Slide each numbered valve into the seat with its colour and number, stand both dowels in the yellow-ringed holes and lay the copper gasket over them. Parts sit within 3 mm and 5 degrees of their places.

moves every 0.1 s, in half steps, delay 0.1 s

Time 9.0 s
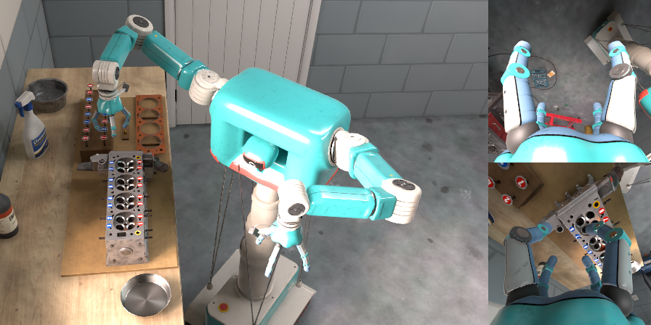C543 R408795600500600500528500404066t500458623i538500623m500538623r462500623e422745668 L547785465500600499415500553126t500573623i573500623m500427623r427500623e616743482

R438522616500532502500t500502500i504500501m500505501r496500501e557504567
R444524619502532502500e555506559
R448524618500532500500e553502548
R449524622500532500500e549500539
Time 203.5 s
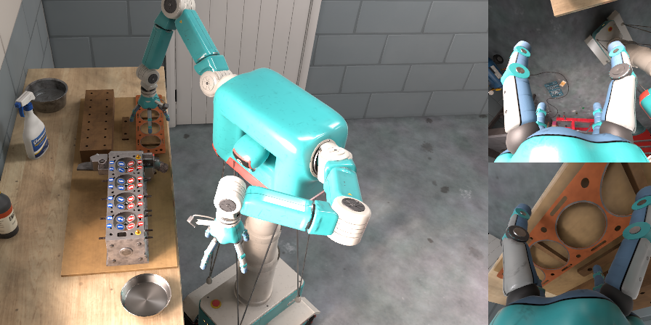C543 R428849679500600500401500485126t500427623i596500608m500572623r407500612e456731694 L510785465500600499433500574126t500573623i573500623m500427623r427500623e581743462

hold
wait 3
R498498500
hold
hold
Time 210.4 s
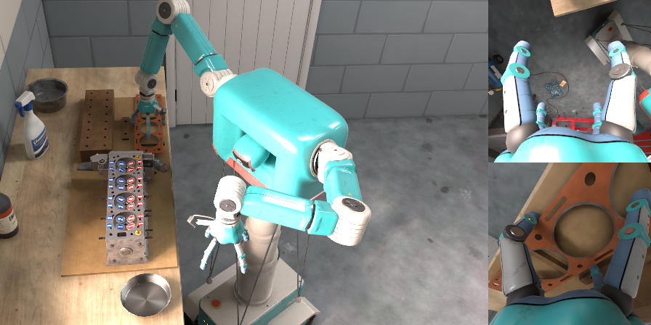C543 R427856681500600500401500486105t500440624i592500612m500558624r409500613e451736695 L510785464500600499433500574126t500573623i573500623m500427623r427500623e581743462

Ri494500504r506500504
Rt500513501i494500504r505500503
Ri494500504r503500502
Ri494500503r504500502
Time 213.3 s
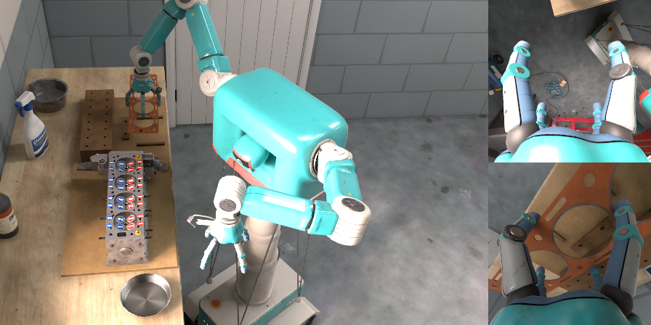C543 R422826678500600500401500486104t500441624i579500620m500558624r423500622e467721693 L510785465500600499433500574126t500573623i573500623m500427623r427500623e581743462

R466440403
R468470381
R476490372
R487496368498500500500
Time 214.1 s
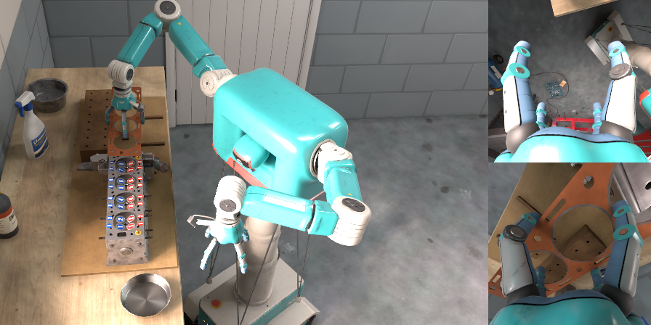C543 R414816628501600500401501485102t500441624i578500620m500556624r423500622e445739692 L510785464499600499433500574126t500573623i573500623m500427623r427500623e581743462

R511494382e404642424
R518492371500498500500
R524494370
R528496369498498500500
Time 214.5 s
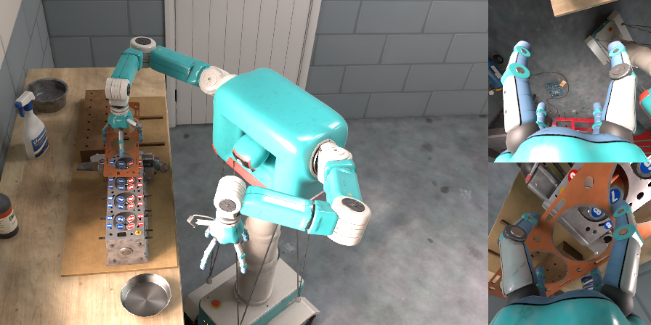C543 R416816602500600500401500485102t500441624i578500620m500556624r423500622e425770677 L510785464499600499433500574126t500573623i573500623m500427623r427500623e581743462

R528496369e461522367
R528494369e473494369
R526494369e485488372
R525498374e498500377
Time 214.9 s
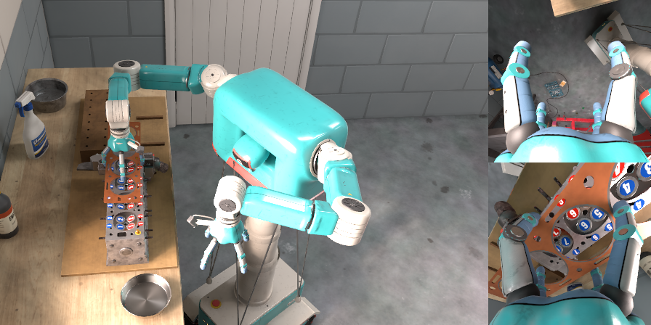C543 R422816573500600499401500485102t500441624i578500620m500556624r423500622e416777647 L510785464499600499433500574126t500573623i573500623m500427623r427500623e581743462

R522506388e507506389
R518514416
R511518457
R504514489
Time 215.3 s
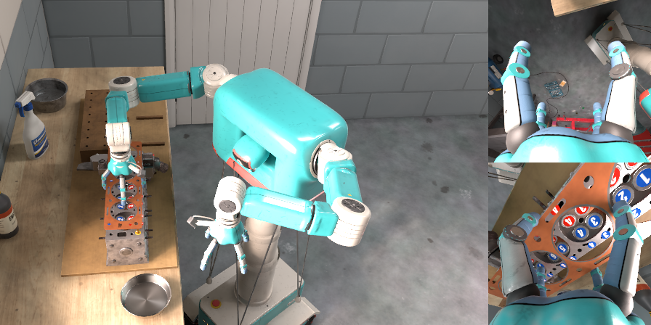C543 R426819551500600499401500485102t500441624i578500620m500556624r423500622e417777623 L510785464500600499433500574126t500573623i573500623m500427623r427500623e581743462

hold
R501498504
hold
hold
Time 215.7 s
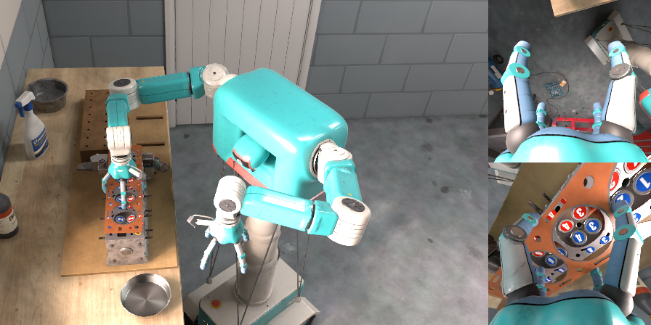C543 R426821551500600499401500485102t500441624i578500620m500556624r423500622e417779622 L510785464500600499433500574126t500573623i573500623m500427623r427500623e581743462

hold
hold
R503494503
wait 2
R502500500498498500500
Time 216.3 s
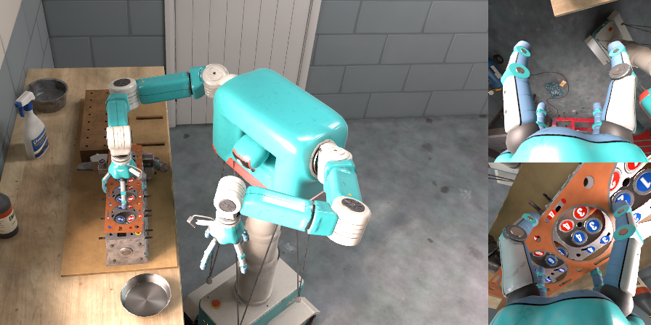C543 R426821551500600499401500485102t500441624i578500620m500556624r423500622e417779622 L510785464500600499433500574126t500573623i573500623m500427623r427500623e581743462

R502504500
R502506500498498500500
R504506501
R504504501498500500500
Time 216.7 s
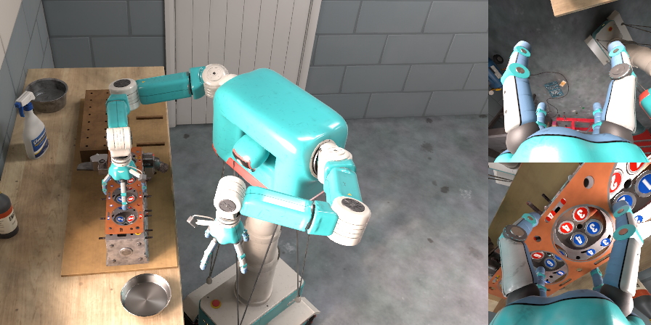C543 R426823551501600497401500483102t500441624i578500620m500556624r423500622e417780623 L510785464500600499433500574126t500573623i573500623m500427623r427500623e581743462

R502502500
hold
hold
hold
R502498500498500500500
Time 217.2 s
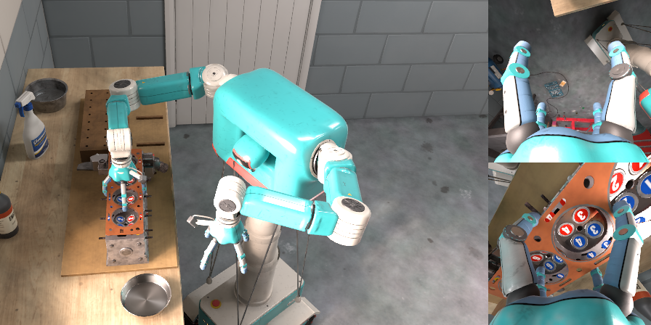C543 R426824551501600497401500483102t500441624i578500620m500556624r423500622e417781623 L510785464500600499433500574126t500573623i573500623m500427623r427500623e581743462

R500502500
R500502502
hold
R502498500
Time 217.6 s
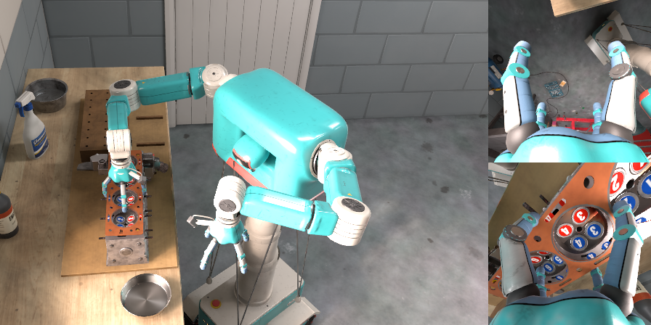C543 R426825551501600496401501483102t500441624i578500620m500556624r423500622e417781624 L510785464500600499433500574126t500573623i573500623m500427623r427500623e581743462

R502502500
R502502502
R502502502
hold
hold
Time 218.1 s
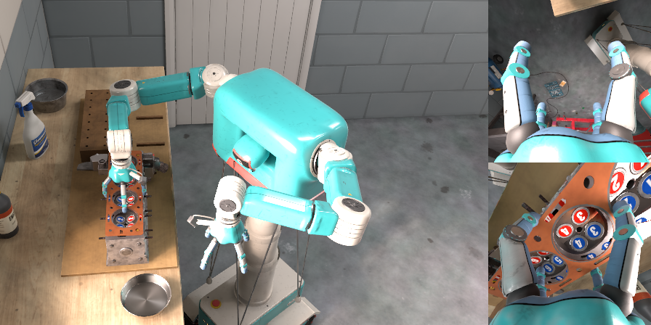C543 R426825550501600495401500483102t500441624i578500620m500556624r423500622e417782624 L510785464500600499433500574126t500573623i573500623m500427623r427500623e581743462

R502502502
R503504503502500500500
hold
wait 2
R502502502502500500500
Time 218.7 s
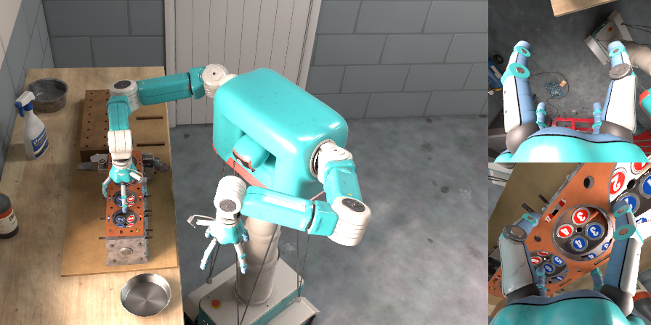C543 R426826551500600496401499483102t500441624i578500620m500556624r423500622e417782624 L510785464500600499433500574126t500573623i573500623m500427623r427500623e581743462

hold
hold
R503502503502500498500
hold
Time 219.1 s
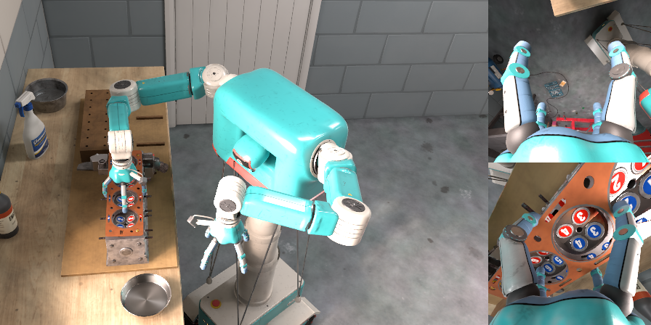C543 R426826551500600496401499483102t500441624i578500620m500556624r423500622e417781623 L510785464500600499433500574126t500573623i573500623m500427623r427500623e581743462

R502502502502500500500
hold
hold
R502496502500500500500
hold
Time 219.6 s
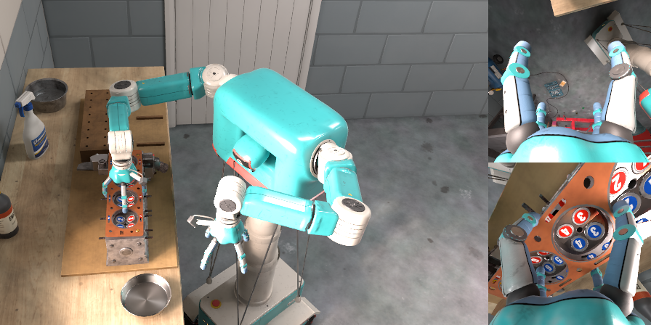C543 R426825551500600497401499483102t500441624i578500620m500556624r423500622e417781623 L510785464500600499433500574126t500573623i573500623m500427623r427500623e581743462

hold
hold
R502496502
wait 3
Rt500509501i498500501m500488501
Rt500503500i499500500m500496500
Rt500499500i499500500m500501500
Rt500498500i499500500m500502500
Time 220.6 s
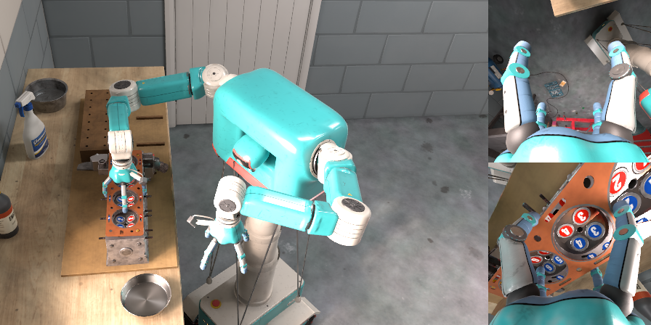C543 R426825551500600497401499483104t500440624i578500620m500557623r423500622e417781623 L510785464500600499433500574126t500573623i573500623m500427623r427500623e581743462

R502496500t500497501i500500501m500503501
Rt500496501i502500500m500504501r499500499
Rt500492500i510500495m500512500r490500494
Rt500492499i512500492r488500493
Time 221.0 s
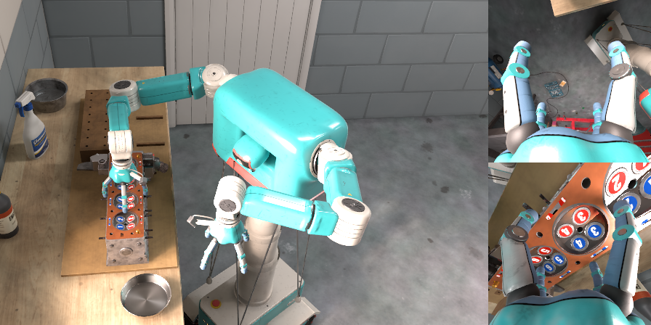C543 R426825551500600497401499484113t500435624i579500620m500562624r423500621e417781623 L510785464500600499433500574126t500573623i573500623m500427623r427500623e581743462

Ri511500493m500508499r489500493
Ri510500493r489500492
Rt500499500i507500495r491500493
Rt500499500i505500496m500501500
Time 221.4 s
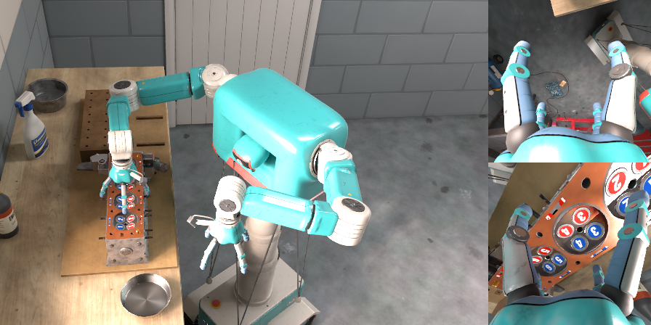C543 R426825551499600497401499483126t500428623i593500612m500572623r409500613e417781623 L510785464500600499433500574126t500573623i573500623m500427623r427500623e581743462

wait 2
Ri501500499r499500499
R502502502
hold
R502496502
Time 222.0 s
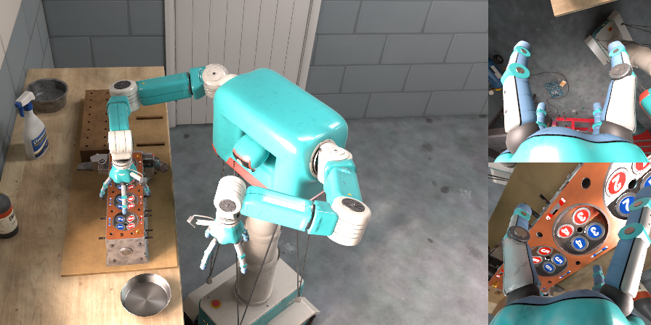C543 R426826551499600497401499483126t500427623i596500609m500573623r404500609e417781623 L510785464500600499433500574126t500573623i573500623m500427623r427500623e581743462

R502484502
R502466502
R502446502
R506420510e495448503
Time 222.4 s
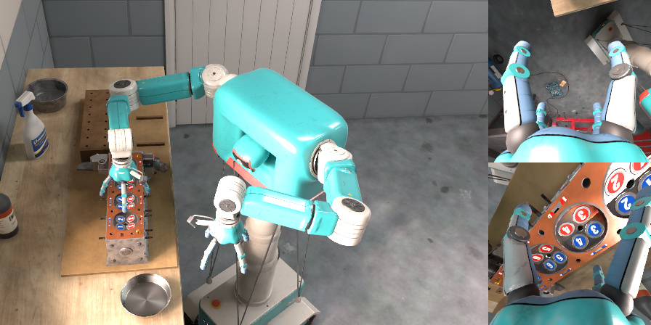C543 R426823551500600497401499484126t500427623i596500609m500573623r404500608e417780623 L510785464500600499433500574126t500573623i573500623m500427623r427500623e581743462

R514400521e493422513
R522398540e494412529 Le500504500
R528412551e498428538
R523432544e501444533
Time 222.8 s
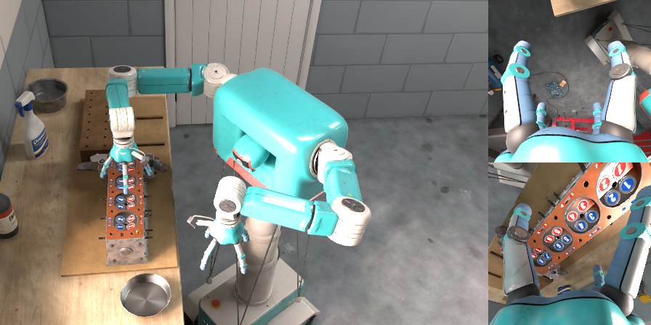C543 R429804555499600497401499484126t500427623i596500608m500573623r404500608e416765626 L510785464500600499433500574126t500573623i573500623m500427623r427500623e581743462

R516458530e503458525
R507480514
R503494505
hold
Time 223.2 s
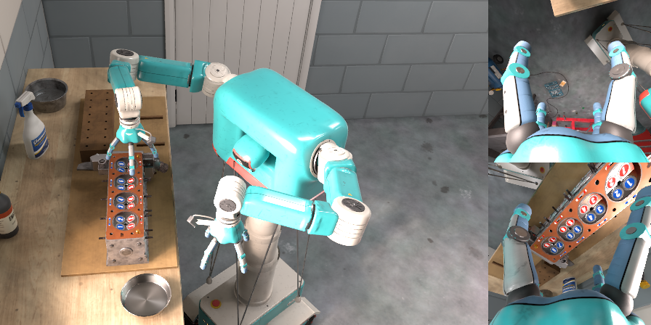C543 R432794562499600497401499484126t500427623i596500608m500573623r404500608e416756632 L510785464500600499433500574126t500573623i573500623m500427623r427500623e581743462

hold
hold
hold
hold
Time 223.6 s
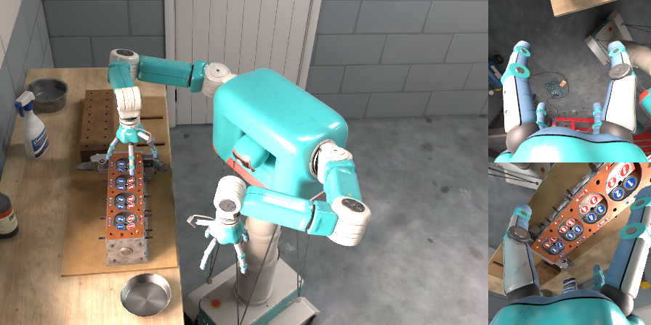C543 R432794562500600497401499484126t500427623i596500608m500573623r404500608e416756632 L510785464500600499433500574126t500573623i573500623m500427623r427500623e581743462

hold
hold
hold
hold
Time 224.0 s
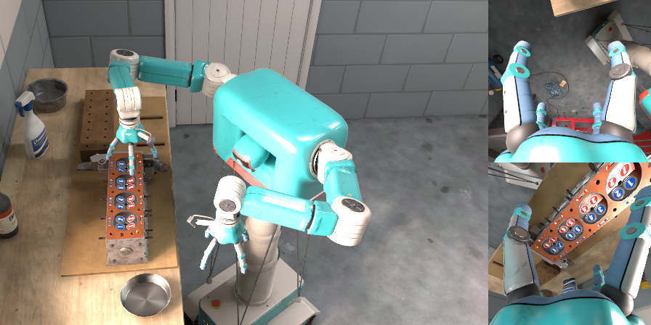C543 R432794562500600497401499484126t500427623i596500608m500573623r404500608e416756632 L510785464500600499433500574126t500573623i573500623m500427623r427500623e581743462

done
